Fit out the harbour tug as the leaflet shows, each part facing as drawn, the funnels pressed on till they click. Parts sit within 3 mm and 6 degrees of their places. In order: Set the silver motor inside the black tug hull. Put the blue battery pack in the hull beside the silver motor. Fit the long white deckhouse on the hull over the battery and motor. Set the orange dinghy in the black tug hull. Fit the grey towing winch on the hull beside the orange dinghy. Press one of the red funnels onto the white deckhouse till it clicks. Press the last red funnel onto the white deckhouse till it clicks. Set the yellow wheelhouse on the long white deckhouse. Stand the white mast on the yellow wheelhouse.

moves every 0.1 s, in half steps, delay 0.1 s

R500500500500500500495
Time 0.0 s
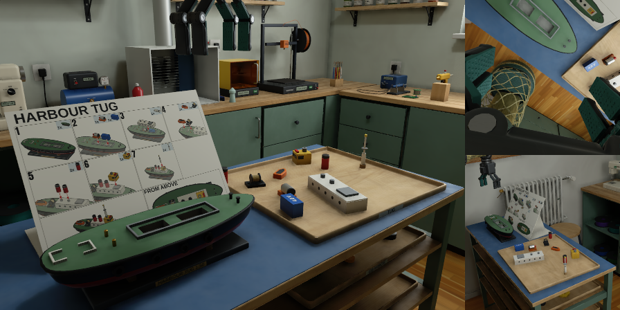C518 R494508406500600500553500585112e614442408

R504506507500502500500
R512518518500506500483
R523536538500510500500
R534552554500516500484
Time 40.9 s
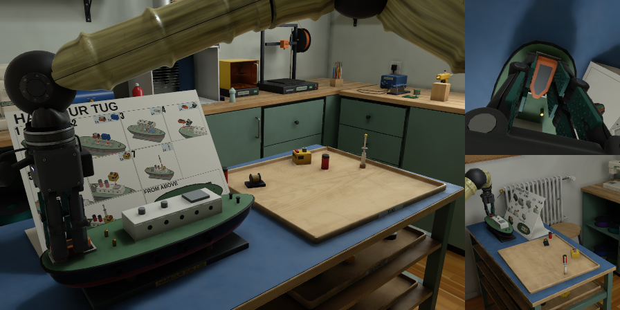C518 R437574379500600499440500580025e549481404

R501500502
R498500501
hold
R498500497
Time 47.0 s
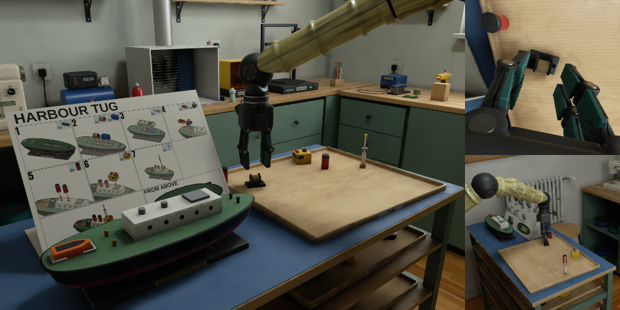C518 R516582490500600500597500524044e611474437

R498542501500498500500
R499536498e492518510
R499522498e498514508
R502510499
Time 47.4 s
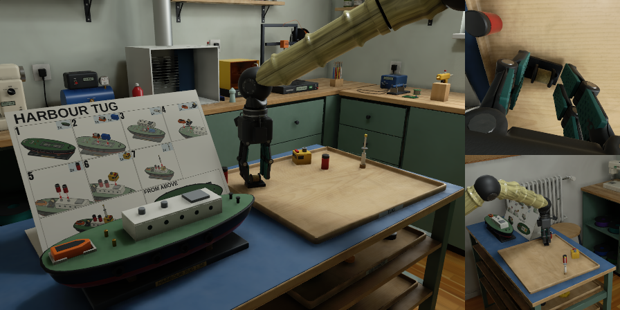C518 R515590490500600500597500526044e609478438

hold
hold
R499498498500500500460
R499500498500500500460
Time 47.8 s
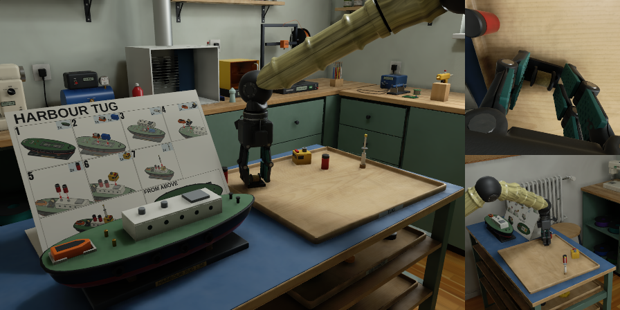C518 R516592490500600500597500526044e609479439

R499500498500500500460
R500498500500500500467
hold
hold
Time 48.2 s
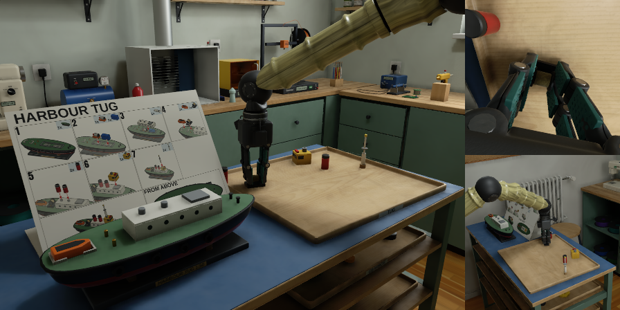C518 R516592490500600500597500526025e609479439

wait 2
R501480497
R499456496502498499500
R497426485502494499500
R494406473500488500500e522462483
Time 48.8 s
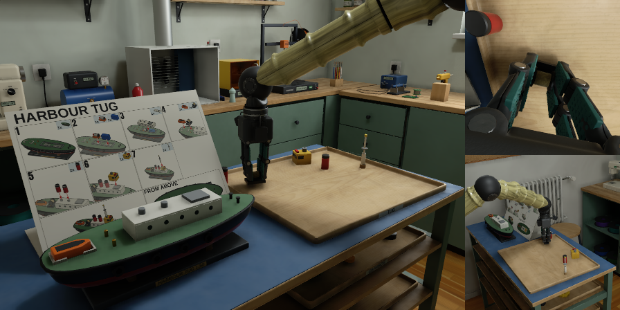C518 R516588490500600500597500526025e610477438

R489404455500478500500e525462481
R486416435499468498500e522462478
R481436417499462498500e514464478
R476450403499456498500e510468479
